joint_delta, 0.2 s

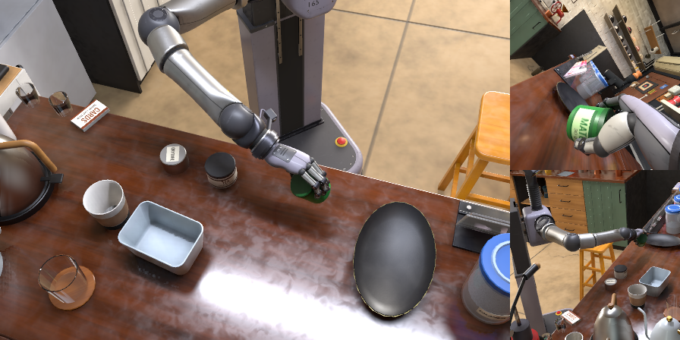R joints 117 76 55 95 131 22 137, 580 -278 110, 39 19 -90, 75 50 43, 52, tips 13 11 105, 17 76 106, 3 75 105, -11 70 102. Torso joints 724. Camera 1085 -567 1024, -54 18 -82, 42 90 -7

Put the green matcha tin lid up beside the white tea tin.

R540554493534426591437485t500530492i500483499m501489498r500497500
